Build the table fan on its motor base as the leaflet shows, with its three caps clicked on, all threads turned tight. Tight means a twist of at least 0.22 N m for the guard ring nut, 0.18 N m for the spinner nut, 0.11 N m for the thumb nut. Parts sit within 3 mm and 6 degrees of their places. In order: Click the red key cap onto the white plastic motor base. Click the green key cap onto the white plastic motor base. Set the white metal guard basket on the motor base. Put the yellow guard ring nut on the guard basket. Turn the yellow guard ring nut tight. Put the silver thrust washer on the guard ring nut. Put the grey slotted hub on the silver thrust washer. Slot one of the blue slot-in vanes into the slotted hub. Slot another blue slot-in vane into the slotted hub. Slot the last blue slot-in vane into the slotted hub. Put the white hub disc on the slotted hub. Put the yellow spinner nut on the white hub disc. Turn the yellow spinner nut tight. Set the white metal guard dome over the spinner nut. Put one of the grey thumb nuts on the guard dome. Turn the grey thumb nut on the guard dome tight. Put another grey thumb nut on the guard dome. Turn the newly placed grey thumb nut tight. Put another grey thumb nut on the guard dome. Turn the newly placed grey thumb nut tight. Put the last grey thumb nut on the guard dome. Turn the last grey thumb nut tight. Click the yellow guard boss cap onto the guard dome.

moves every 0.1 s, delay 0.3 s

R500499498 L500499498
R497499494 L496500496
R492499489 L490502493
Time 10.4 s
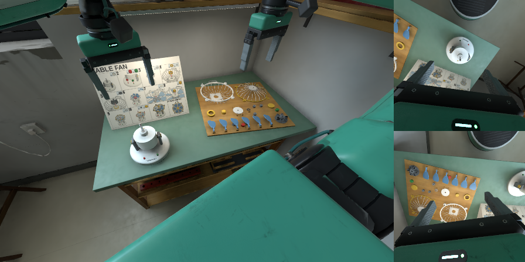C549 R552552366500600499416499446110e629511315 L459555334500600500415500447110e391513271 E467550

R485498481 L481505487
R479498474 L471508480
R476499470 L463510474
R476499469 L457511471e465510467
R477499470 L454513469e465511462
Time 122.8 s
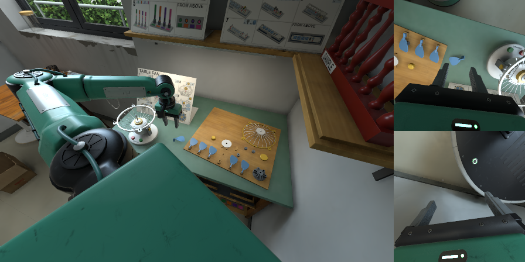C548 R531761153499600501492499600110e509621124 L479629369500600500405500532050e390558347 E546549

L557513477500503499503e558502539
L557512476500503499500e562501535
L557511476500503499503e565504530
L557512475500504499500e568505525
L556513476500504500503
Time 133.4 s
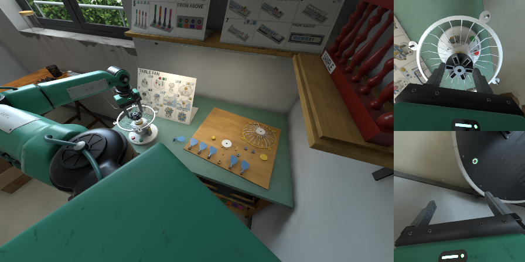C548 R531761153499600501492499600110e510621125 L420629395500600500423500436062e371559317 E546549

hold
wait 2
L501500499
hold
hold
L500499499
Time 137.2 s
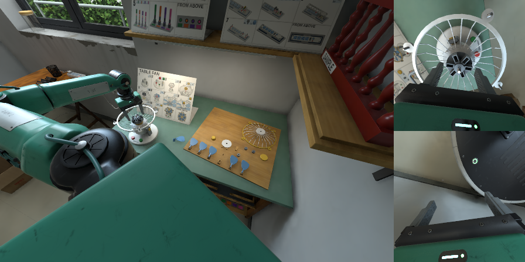C548 R532761153499600501492499600110e510621124 L420630394500600500423500436070e371559316 E546549

L553496493494465505468
L561505492493461506500
L561511490494460507482e528499545
L559517490495460508500e531501545
L553527491495464508500
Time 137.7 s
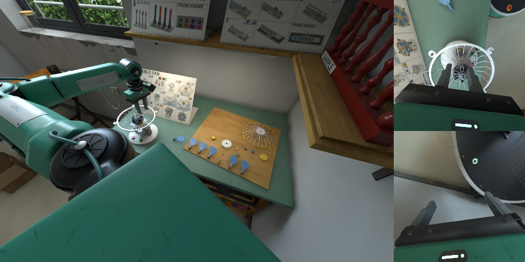C548 R531761153499600501492499600110e510621125 L440622391496600491458490410034e378557330 E546549

L545539492494473507500
L536547493494480506500
L528552494494484506500
L518549495494489505500
L509541496494495504500
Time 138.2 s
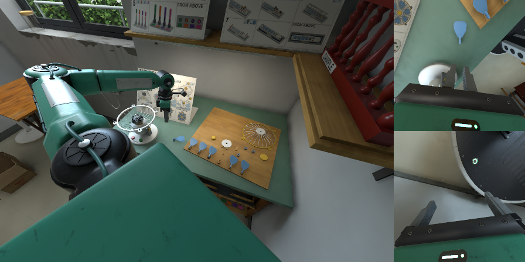C548 R531761153499600501492499600110e509621124 L466639386490597476517478404017e396557353 E546549

L502531497494498503500
L500522497493500503500e518503512
L500512498495500502500
hold
L500500499
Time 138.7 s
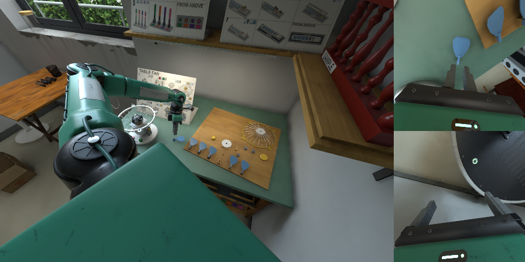C548 R531761153499600501492499600110e509621124 L471660384485592463529468410017e411562363 E546549

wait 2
L500499499
hold
L499499498
hold
L499499499
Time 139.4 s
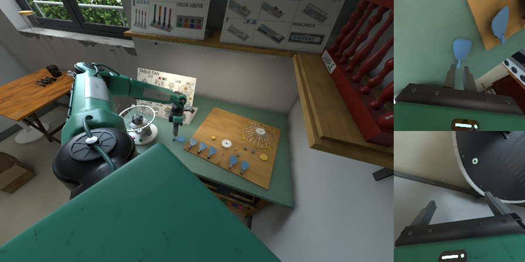C548 R531761153499600501492499600110e509621124 L471662384485591462529467410017e412562364 E546549

hold
hold
L499503497499500500500
L498508496
L498511495
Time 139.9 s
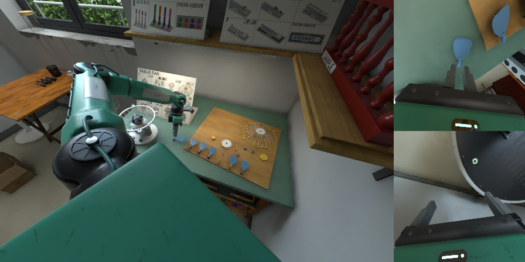C548 R531761153499600501492499600110e509621124 L471662384485591462529467410017e412562364 E546549

L498510495500500499500
L499509496
L499507496
L500504497
hold
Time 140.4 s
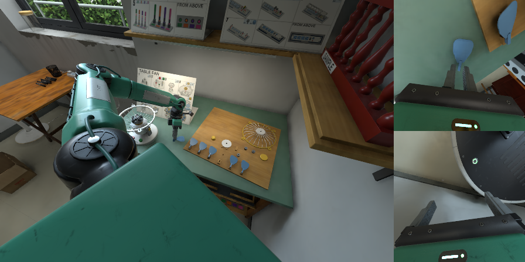C548 R531761153499600501492499600110e509621124 L470667382485591460529466411017e413563364 E546549

L500499499
L500499499500500500483
hold
hold
hold
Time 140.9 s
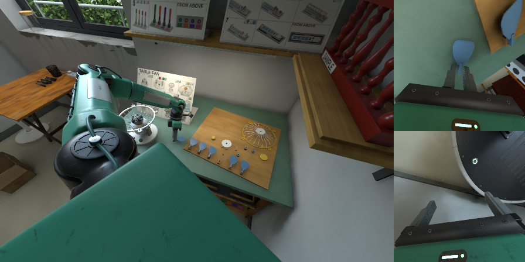C548 R531761153499600501492499600110e509621124 L469669382485591460529466411006e413564365 E546549

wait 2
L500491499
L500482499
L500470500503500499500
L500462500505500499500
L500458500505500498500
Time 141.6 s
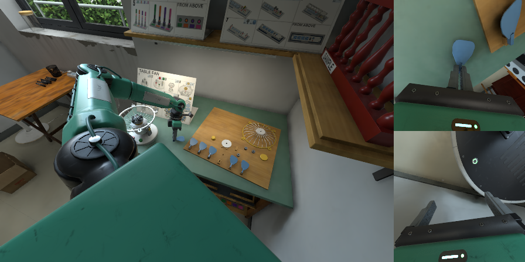C548 R531761153499600501492499600110e509621124 L469666382485591460529466411005e411563364 E546549

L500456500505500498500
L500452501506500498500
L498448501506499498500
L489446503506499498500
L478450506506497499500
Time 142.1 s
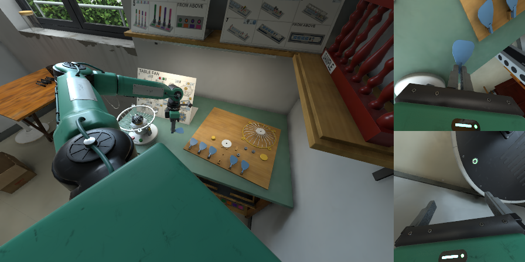C548 R531761153499600501492499600110e509621124 L469645383489594469528473408005e399558355 E546549

L463465511506491501500
Re500500500 L451480515506485502500e472504467
L444492516507483501500e472506464
L444497516507485501500e475504465
L446499515507486501500e480502469
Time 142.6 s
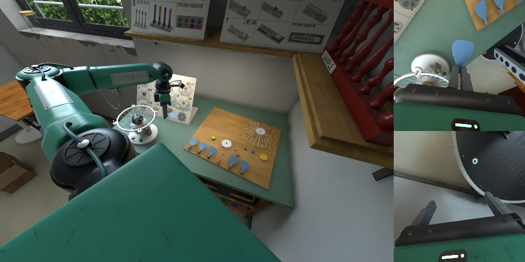C548 R531761153499600501492499600110e509621125 L457622387493598480536484408005e385557341 E546549

L451500515507487500500e484501473
L463507512507490499500e488501478
L477513508506493499500e492504484
L490516505506497498500e494503488
L498515502506499498500
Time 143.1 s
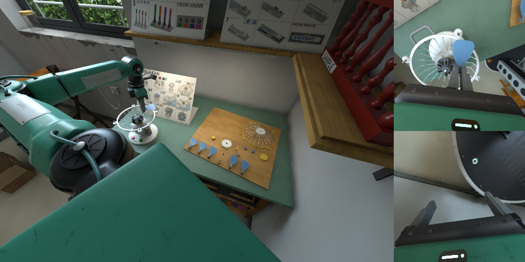C548 R532761153499600501492499600110e510621124 L429621396497600491560495420005e375558325 E546549

L501509500504500499500
hold
hold
hold
hold
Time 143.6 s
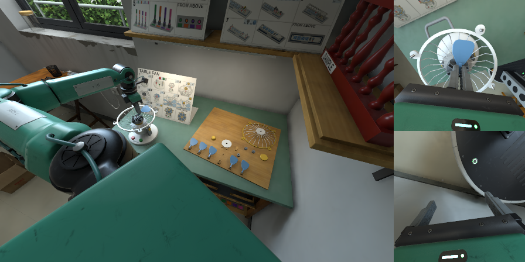C548 R532761153499600501492499600110e510621125 L425628398500600500563500423005e373560321 E546549

hold
hold
L502499500
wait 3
L500500499
L500502500501500500500
L500503500
L501504500
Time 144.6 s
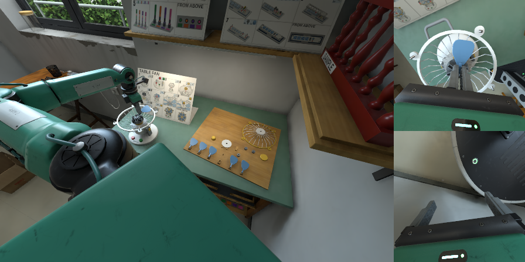C548 R531761153499600501492499600110e510621124 L425628398500600500563500422005e373559321 E546549

L501504500
L501504500
L501504499
L501504499
L501504500
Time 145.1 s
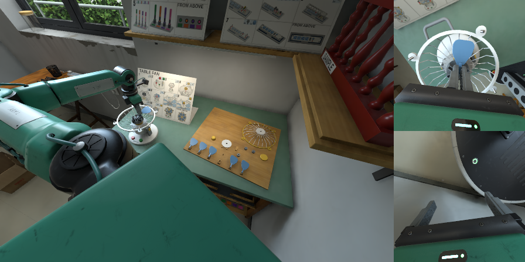C548 R531761153499600501492499600110e510621124 L425631398500600500563500422005e373559322 E546549

L501504500
L501504500
L500504500
L500503499
L501501499
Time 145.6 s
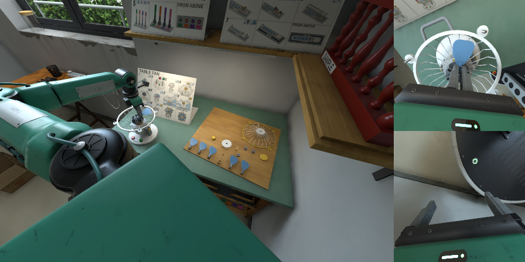C548 R531761153499600501492499600110e510621124 L425633398500600500563500422005e374559322 E546549

hold
hold
L501499500500500500510
L501499500500500500506
hold
L501499499
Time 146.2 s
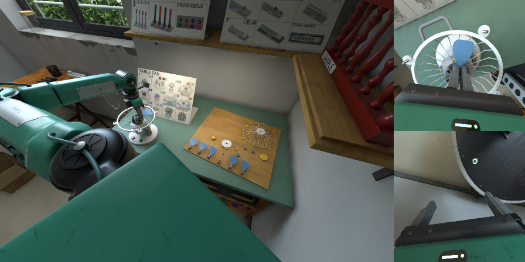C548 R531761153499600501492499600110e510621124 L425635398500600500563500422005e374559322 E546549

L501494499
L501486499e498503496
L509480496500499500500
L522476490500497500500
L537480483500495500503
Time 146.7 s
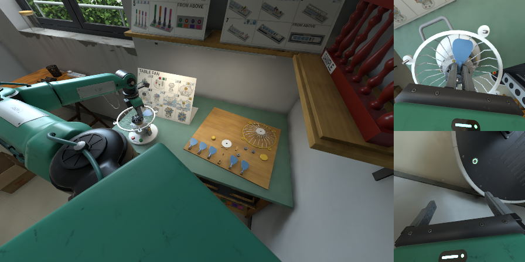C548 R531761153499600501492499600110e510621124 L425633398500600500563500422011e373559322 E546549

L551490478500492500500e508500515
L557500476499491500500e511501521
L558507475499491500500e515498527
L557514475500491500500e520497531
L556521475500492500500e523498534
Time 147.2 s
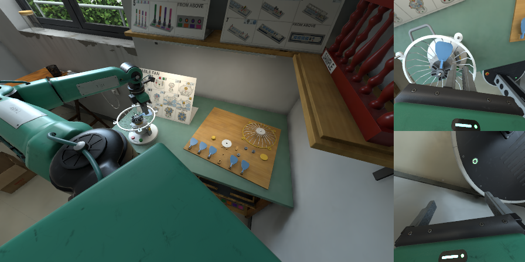C548 R532761153499600501492499600110e510621125 L442624390500600501570500429014e376559327 E546549

L553527477500493500500e527498536
L550533478499493500500
L548535479500493499500
L547536479500493499500
L541534481500494500503
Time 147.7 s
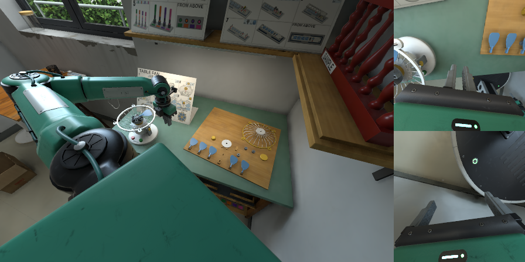C548 R531761153499600501492499600110e509621125 L471636377500600500580500440014e390558346 E546549

L532530485500495500500
L521524490500496499500
L511519495
L504512498
L500505498
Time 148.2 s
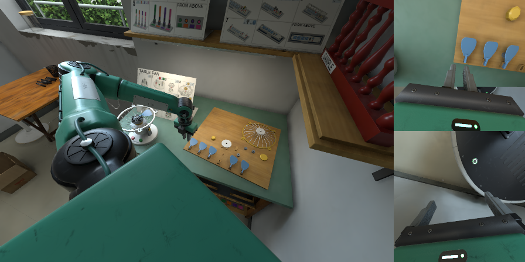C548 R531761153499600501492499600110e509621124 L492654367500600500586500450017e409560363 E546549

L500500499
hold
hold
L500504499
L500509499
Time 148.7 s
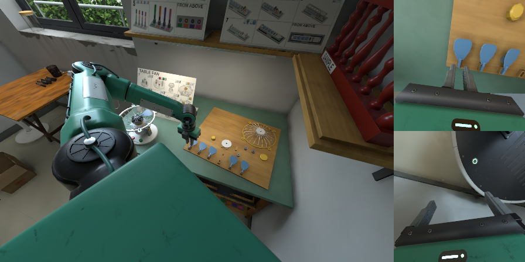C548 R531761153499600501492499600110e509621124 L494659367500600500587499451017e411561364 E546549

L500511499
L500510499
L500509499
L500508499
hold
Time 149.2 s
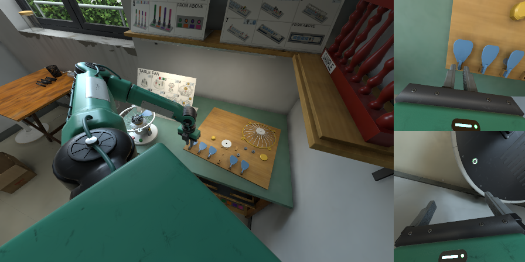C548 R531761153499600501492499600110e509621124 L494663367500600500587499450017e413562365 E546549

hold
hold
L501499499500501500483
hold
hold
hold
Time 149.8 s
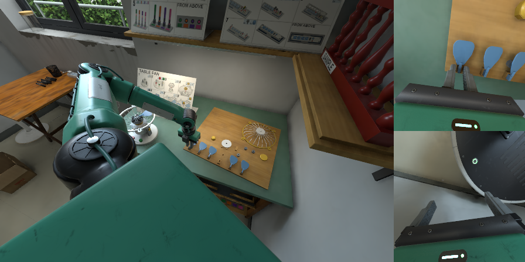C548 R531761153499600501492499600110e509621124 L494666367500600500587499450017e414563365 E546549

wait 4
L500499499
hold
hold
L500491499
L499482499501499501500
L495470500501496501500
L489462501500490500500
L478456505500479500500
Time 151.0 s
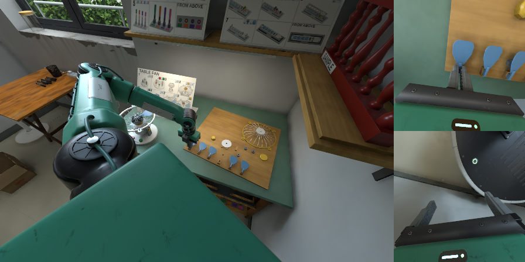C548 R531761153499600501492499600110e509621124 L494663366500600500587499450005e412562364 E546549

L468454508500468500500
L463453509499462500500
L462453510499461500500e461498461
L459457511500460501500e465504460
L457463512500459501500e469507461
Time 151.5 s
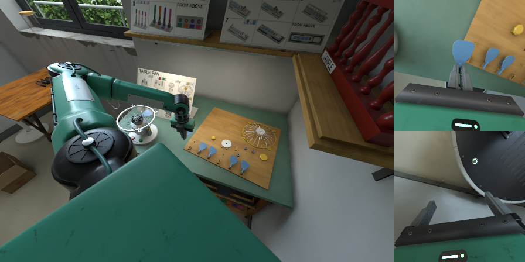C548 R531761153499600501492499600110e509621124 L483642370501600500599499485005e394557351 E546549

L458473512499458501500e475505466
L460482511499457501500e480504470
L459490512500455501500e483506471
L458494512500455501500
L457497513500455500500
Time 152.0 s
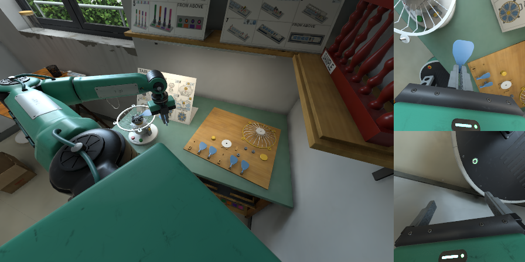C548 R531761153499600501492499600110e510621125 L461623377500600500582500558005e378560331 E546549

L456499513500455500500e487504473
L456499512500455501500e490504477
L456499513500455501500e492503480
L457499513500455501500e494504483
L460501512500457501500e494504484
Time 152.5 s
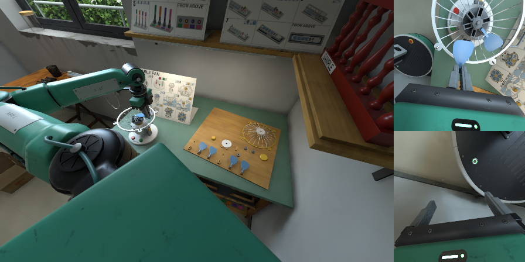C548 R531761153499600501492499600110e510621125 L437621384501600499510500599005e371562317 E546549

L469507509500467501500e497501491
L480512506500479501500e498503494
L491515503501489501500e499501497
L498515501e500500500
L501508500500500500500
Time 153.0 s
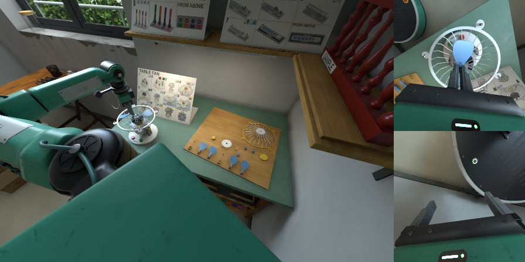C548 R532761153499600501492499600110e510621125 L417623390500600499441501581005e369564310 E546549

hold
hold
hold
hold
L502500500
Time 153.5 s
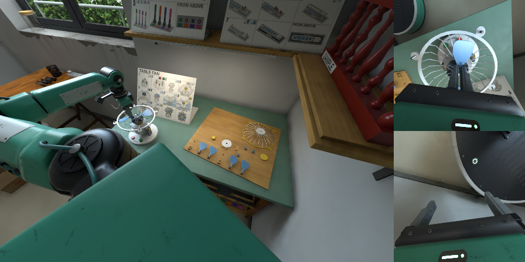C548 R532761153499600501492499600110e510621124 L415628390500600500437500577005e369564310 E546549

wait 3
L501500500
L501502500500499501500
L501504500
L501504499
L501504499
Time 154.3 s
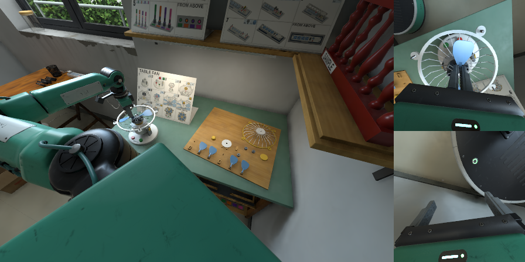C548 R532761153499600501492499600110e510621124 L415629391500600500436500577005e369563311 E546549

L501505499
L501505500
L501504500
L501504500
L501504500
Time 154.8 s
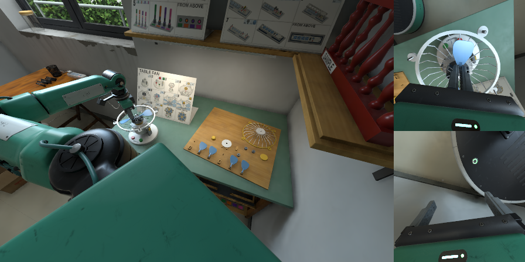C548 R532761153499600501492499600110e510621124 L415632390499600500436500577005e369563311 E546549

L501503500
hold
hold
hold
L501499499500500500510
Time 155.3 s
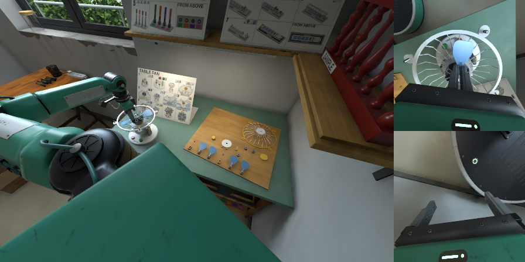C548 R532761153499600501492499600110e510621124 L415634391499600500436500577005e369563311 E546549

L501499499500500500506
hold
hold
L502495500
L502487500e500503499
L508481497500506500500
